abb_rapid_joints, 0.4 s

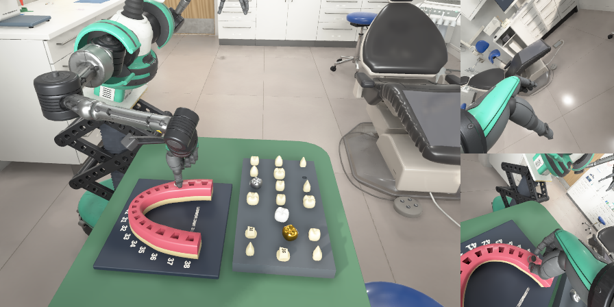R joints 88 92 -71 76 123 -109 -120, 379 -536 74, 1 1 -100, -33 95 1, 12, tips 15 28 125, 15 65 126, 6 44 74, -10 40 66, -22 39 59. L joints 8 75 60 118 87 -105 16, 409 435 278, 0 0 -100, -100 0 0, 96, tips 15 12 123, 21 -106 124, 4 -106 125, -13 -107 122, -28 -104 102. Torso joints 115. Base. Camera 584 -1186 584, -10 83 -55, 99 11 -1
T_ROB_R: MoveAbsJ [88.0,92.0,-70.8,76.2,123.2,-109.3,-119.6], vmax, fine, tool0;
T_ROB_R: g_MoveTo 11.5;
T_ROB_R: Set_thumb [15.4,28.0,124.7];
T_ROB_R: Set_index [15.2,65.4,125.5];
T_ROB_R: Set_middle [6.4,43.5,73.8];
T_ROB_R: Set_ring [-9.9,40.2,65.7];
T_ROB_R: Set_little [-21.5,39.0,59.4];
T_ROB_L: MoveAbsJ [8.3,75.4,59.6,118.4,86.7,-105.0,16.3], vmax, fine, tool0;
T_ROB_L: g_MoveTo 96.0;
T_ROB_L: Set_thumb [15.0,12.0,123.1];
T_ROB_L: Set_index [21.1,-105.7,124.2];
T_ROB_L: Set_middle [4.0,-106.2,125.3];
T_ROB_L: Set_ring [-12.5,-106.9,121.5];
T_ROB_L: Set_little [-28.2,-104.4,102.2];
Set_torso [114.7];
Set_base [0.0,0.0,0.0];

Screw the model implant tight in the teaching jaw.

T_ROB_R: MoveAbsJ [87.7,91.6,-70.5,76.0,122.0,-110.1,-120.4], vmax, fine, tool0;
T_ROB_R: g_MoveTo 4.1;
T_ROB_R: Set_thumb [14.4,34.0,124.7];
T_ROB_R: Set_index [15.2,60.4,125.5];
T_ROB_R: Set_middle [6.2,43.1,73.3];
T_ROB_R: Set_ring [-10.0,40.2,65.8];
T_ROB_R: Set_little [-21.4,39.9,59.0];
